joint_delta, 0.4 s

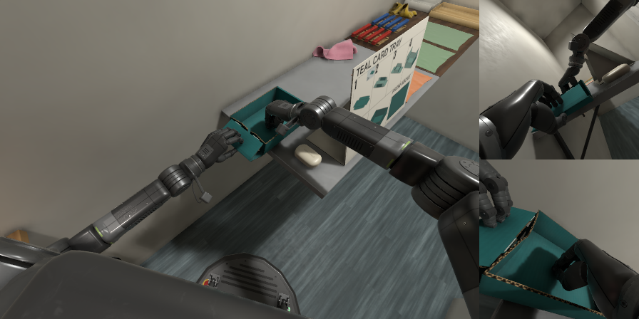R joints 72 18 -83 71 66 -31 5, 608 42 816, 17 19 -97, 62 74 25, 0, tips 10 44 119, 21 48 125, 3 52 125, -13 51 122, -27 53 109. L joints 2 38 -25 111 13 3 19, 474 132 832, 69 -45 -56, -47 31 -83, 22, tips 16 -32 122, 21 -68 124, 4 -70 124, -13 -72 121, -27 -74 109. Torso joints 259. Base. Head 14 52. Camera 96 19 1336, 54 15 -83, 24 -97 -2

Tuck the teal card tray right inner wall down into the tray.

R496498497495505499496500t499501500i500500499m500500501r500501500l500500500 L508502498506501485501486t501491497i500501500m500501500r500501500l500501500 B500500500
